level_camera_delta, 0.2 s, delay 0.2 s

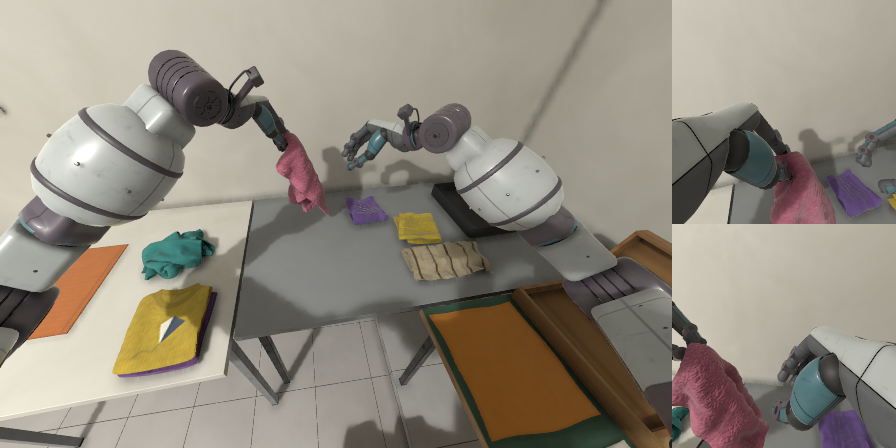R 43 290 600, -69 72 4, -15 -19 97, 31, tips 21 32 153, 30 84 155, 5 84 154. L -136 236 581, 45 85 27, 19 21 -96, 0, tips 21 -51 153, 32 -68 156, 6 -53 151. Base. Head -10 42. Camera 1414, 0 67 74, 100 0 0

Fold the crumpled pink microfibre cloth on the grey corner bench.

R509507493513517517506t500497500i500503500m500504500 L497477498501480500500t504465483i496528487m501504497 B500500500 E500500
